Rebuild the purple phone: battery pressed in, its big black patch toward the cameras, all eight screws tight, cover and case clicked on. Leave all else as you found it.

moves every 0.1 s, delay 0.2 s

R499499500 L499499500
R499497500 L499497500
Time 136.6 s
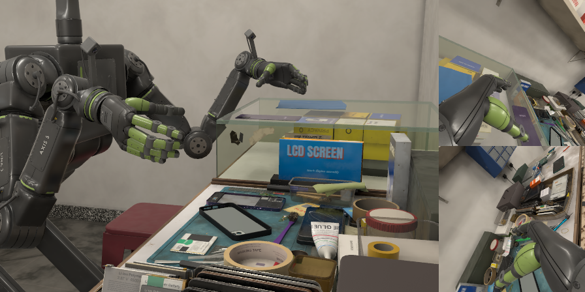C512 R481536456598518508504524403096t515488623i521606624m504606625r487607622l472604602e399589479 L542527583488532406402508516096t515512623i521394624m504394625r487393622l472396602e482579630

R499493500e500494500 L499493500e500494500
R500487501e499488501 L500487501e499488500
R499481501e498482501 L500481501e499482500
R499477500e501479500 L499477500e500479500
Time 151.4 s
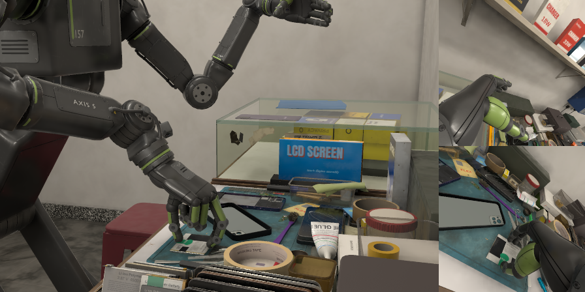C512 R488583447500600500596500470045t516516624i524574625m507577625r490542560l479540555e413510402 L549483546493532406401508510096t515512623i521394624m504394625r487393622l472396602e486534589

Rt501516497i499492498m500490497r499501498l500501499
hold
Rt501518497i500490498m500489497l500501498
Rt501519496m500488497r500500499
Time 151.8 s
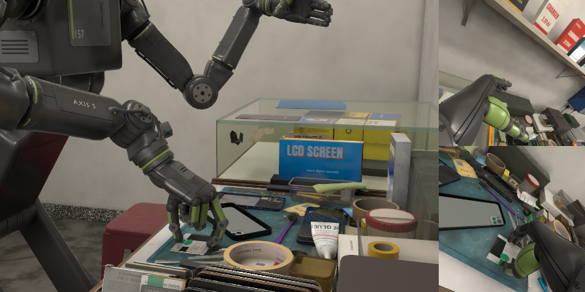C512 R488583447500600500596500470044t515516624i523574625m506577625r490542559l478541554e413510402 L549483546493532406401508510096t515512623i521394624m504394625r487393622l472396602e486534589

Rt501521496i499489498r500500499
R499499501
R499498501
R499497500t501522496r500501499l500500499
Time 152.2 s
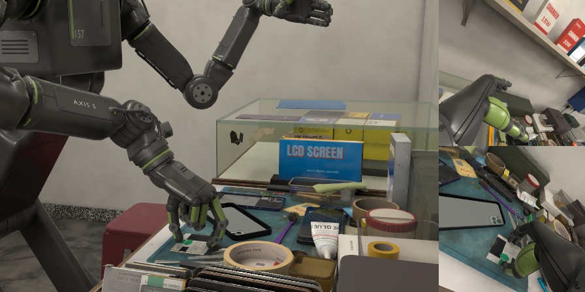C512 R488583447500600500595500470044t515516624i523574625m507577625r490542557l478542552e413510402 L549483546493532406401508510096t515512623i521394624m504394625r487393622l472396602e486534589

R499495500
R499492500
R499490500
R499489500
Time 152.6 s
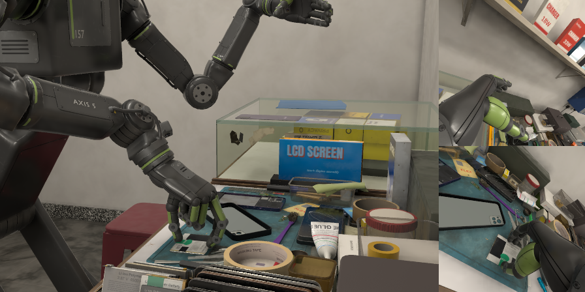C512 R488583447500600500596500471044t514516624i523574625m507577626r490543556l478542551e413510402 L549483546493532406401508510096t515512623i521394624m504394625r487393622l472396602e486534589

R500488501
R500487501e502492497
R500488500
R499491500
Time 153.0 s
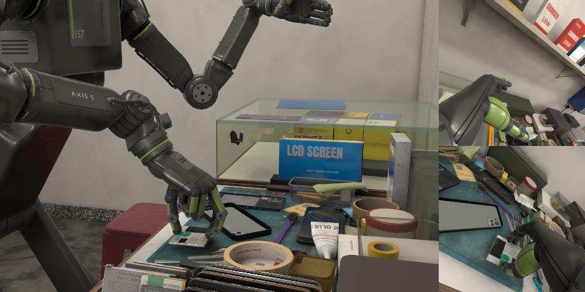C512 R488578447500600500596500471044t514516624i523573625m507577626r490543556l478542551e413507401 L549483546493532406401508510096t515512623i521394624m504394625r487393622l472396602e486534589

R499495500
hold
R499498501
hold
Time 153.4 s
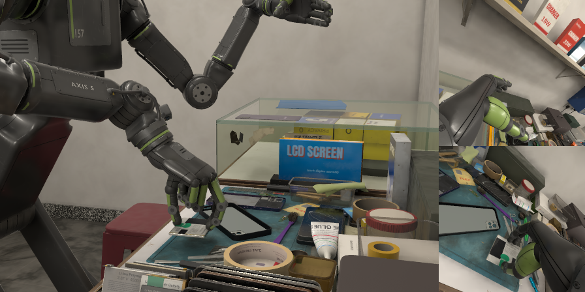C512 R488575447500600500596500471044t514516624i523573625m507577626r490543556l478542551e413506400 L549483546493532406401508510096t515512623i521394624m504394625r487393622l472396602e486534589

hold
R501499503500502500500
R502499506500504500500
R503499510500507500500
R505499514500511499500
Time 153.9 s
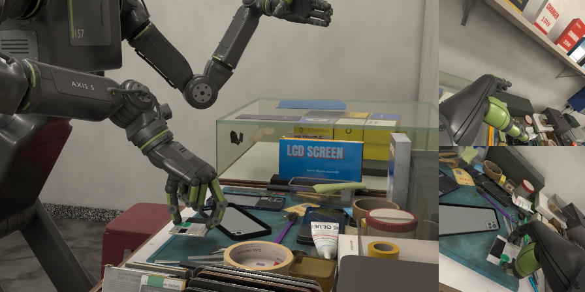C512 R488575448500600500595500470044t514516624i523573625m507577626r490543556l478542551e413506401 L549483546493532406401508510096t515512623i521394624m504394625r487393622l472396602e486534589

R507500519500515499500
R509500523500518500500
R510500527500521500500
R512500530500523500500e538525535
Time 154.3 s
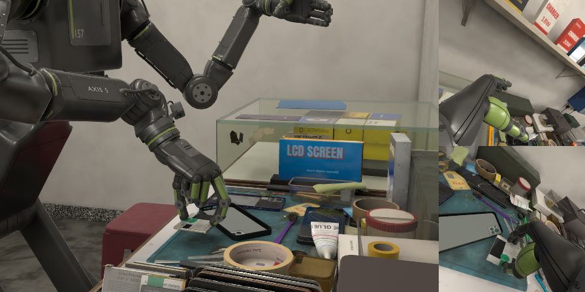C512 R491575455500600500588500452044t514516624i523573625m507577626r490543556l478542551e423515408 L549483546493532406401508510096t515512623i521394624m504394625r487393622l472396602e486534589

R512500531500524500500e538523540
R512500531500525500500e534522544
R511500531500525500500e530521547
R511501531500524500500e529515547
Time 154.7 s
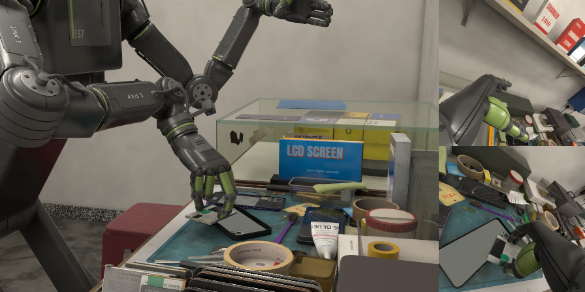C512 R497575467500600501566500425044t514516624i523573625m507577626r490543556l478542551e438526424 L549483546493532406401508510096t515512623i521394624m504394625r487393622l472396602e486534589

R511502532500524500500e540493540
R512502531500524500500e549472533
R513502529500524500500e546468535
R512502528500524500500e534477539
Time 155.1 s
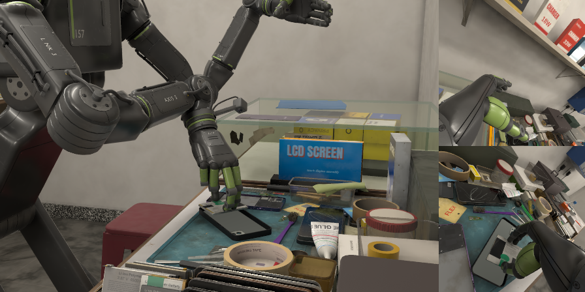C512 R502577481500600500535500406044t514516624i523573625m507577626r490543556l478542551e455524442 L549483546493532406401508510096t515512623i521394624m504394625r487393622l472396602e486534589

R511502529500525500500e525485544
R511503529500524499500e517491546
R510503527501522499500e511495544
R509502523501519500500
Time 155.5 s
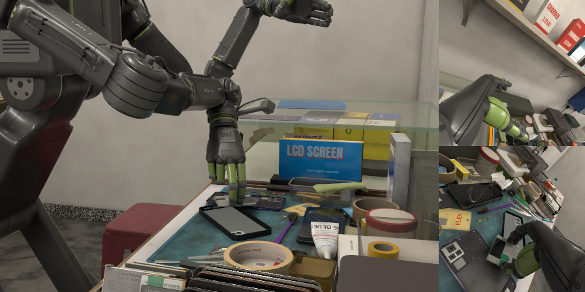C512 R507578494500600499499499400044t514516624i523573625m507577626r490543556l478542551e467517461 L549483546493532406401508510096t515512623i521394624m504394625r487393622l472396602e486534589

R507502518501516500500
R505501514500513499500
R503500510500509499500
R502500506500505500500
